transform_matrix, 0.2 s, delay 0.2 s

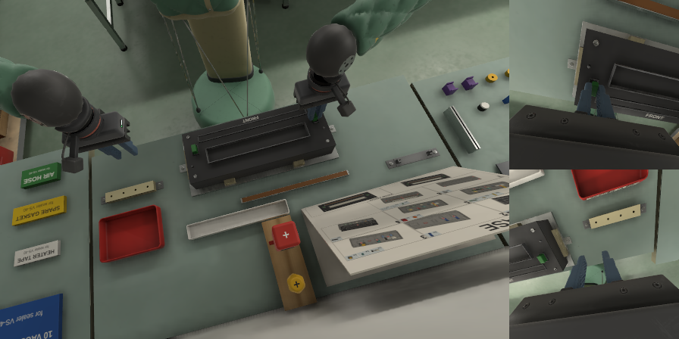R 729 -108 152, 0 0 -100, 20 -98 0, 30. L 619 354 93, 0 0 -100, 23 -97 0, 11. Camera 975 241 665, -34 -7 -94, 1 100 -8
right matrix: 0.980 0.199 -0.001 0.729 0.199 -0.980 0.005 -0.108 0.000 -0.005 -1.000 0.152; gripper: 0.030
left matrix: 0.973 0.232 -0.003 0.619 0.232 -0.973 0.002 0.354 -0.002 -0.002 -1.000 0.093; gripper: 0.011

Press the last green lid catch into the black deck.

right matrix: 0.980 0.200 -0.001 0.728 0.200 -0.980 0.005 -0.108 0.000 -0.005 -1.000 0.152
left matrix: 0.973 0.231 -0.001 0.618 0.231 -0.973 0.007 0.356 0.001 -0.007 -1.000 0.084; gripper: 0.000
